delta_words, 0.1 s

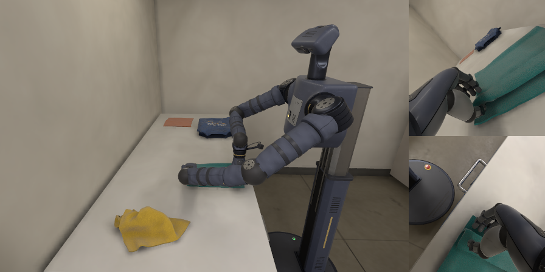R 188 652 1015, 1 88 47, -3 47 -88, 25, tips 15 27 124, 21 67 126, 4 67 125, -13 67 121, -28 69 109. L -57 652 1023, 1 88 47, -3 47 -88, 26, tips 15 -26 124, 21 -67 125, 4 -67 125, -13 -67 122, -28 -69 110. Base. Camera 1487, 0 38 93, 100 0 0

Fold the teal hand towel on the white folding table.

R up 4 tipnear 4 open 19t500487501i500513500m500513501r500513500l500514500 L up 4 tipnear 4 open 19t500513500i500487500m500487500r500489500l500488500 B500500500
